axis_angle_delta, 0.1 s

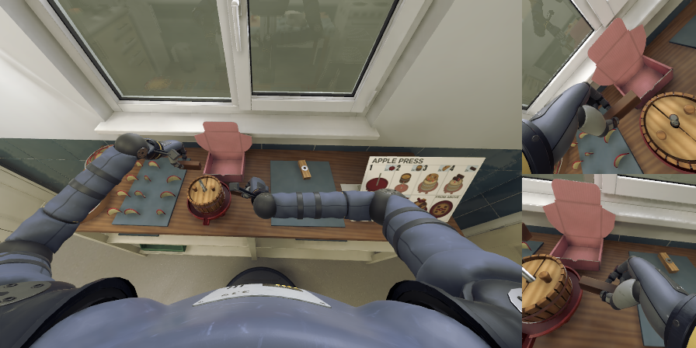R 458 68 135, 13 48 -87, 96 -27 0, 5, tips 16 34 124, 16 63 125, 7 45 63, -10 43 56, -22 41 51. L 544 315 214, 0 1 -100, -98 22 0, 6, tips 18 -32 124, 15 -61 125, 6 -45 63, -10 -43 55, -22 -42 51. Base. Camera 123 2 753, 57 0 -82, 1 -100 0

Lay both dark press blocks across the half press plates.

right position: 0.0 0.0 0.0; rotation: 0.85 -0.51 0.11 0.1; gripper: 0.0; thumb: 0.3 2.1 -0.8; index: 0.2 -2.1 -0.9; middle: 0.0 0.0 0.0; ring: 0.0 -0.1 0.0; little: 0.0 0.0 0.0
left position: -2.5 -2.9 -0.9; rotation: -0.07 -0.07 1.00 7.5; gripper: 0.0; thumb: -0.1 -2.1 -0.8; index: 0.4 2.2 -0.9; middle: 0.0 0.0 0.0; ring: 0.0 0.0 0.0; little: 0.0 0.0 0.0
